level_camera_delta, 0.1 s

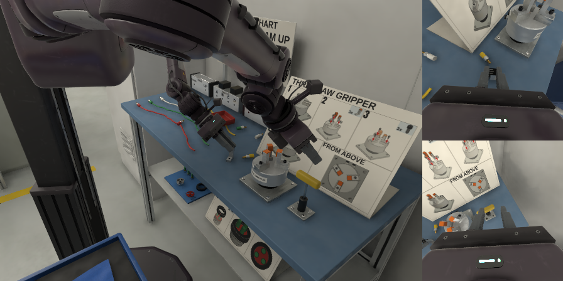R 228 361 543, 63 77 15, 23 0 -97, 36. L 70 534 848, 70 64 -33, -42 0 -91, 15. Base. Camera 581, 0 51 86, 100 0 0

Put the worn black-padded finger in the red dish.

R500500500 L500498500500500500485 B500500500
